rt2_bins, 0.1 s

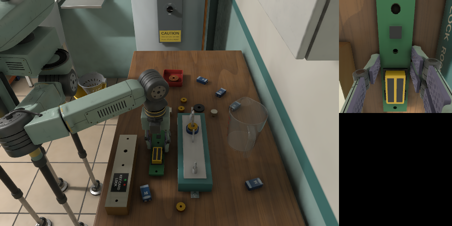R 622 -181 30, 0 0 -100, 100 9 0, 45. Base. Camera 730 -742 702, -9 73 -68, 99 10 -2

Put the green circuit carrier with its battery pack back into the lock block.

0 135 127 142 128 128 128 180 128 128 128
